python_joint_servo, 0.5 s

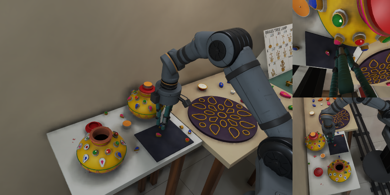R joints 59 -59 48 85 -15 55 -75, 576 -136 784, 1 0 -100, 87 -49 1, 23. Torso joints 667. Base. Camera 69 353 1426, 64 -49 -59, -56 -82 7
arm.servo_j([1.027, -1.026, 0.834, 1.479, -0.258, 0.956, -1.312])
arm.gripper.move(0.023)
torso.move(0.667)
base.move(0.000, 0.000, 0.000)

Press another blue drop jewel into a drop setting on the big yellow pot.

arm.servo_j([1.024, -1.022, 0.836, 1.475, -0.259, 0.958, -1.313])
arm.gripper.move(0.000)
